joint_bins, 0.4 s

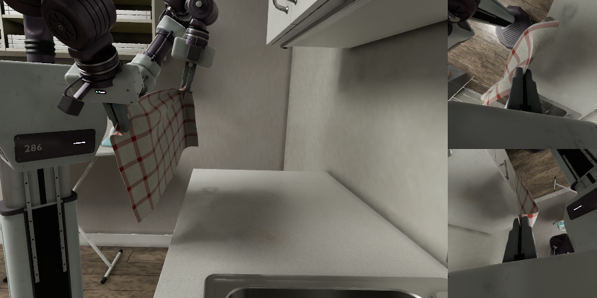R joints 129 21 -111 104 -32 56 75, 386 44 286, -39 45 -80, -79 -62 4, 2. L joints 6 138 29 126 -75 71 109, 259 292 353, -17 -15 -97, 59 78 -22, 3. Torso joints 745. Camera 920 -232 376, -68 71 -21, 72 69 3

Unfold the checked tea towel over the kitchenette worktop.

136 133 149 150 127 102 175 0 144 123 99 148 128 126 165 0 128
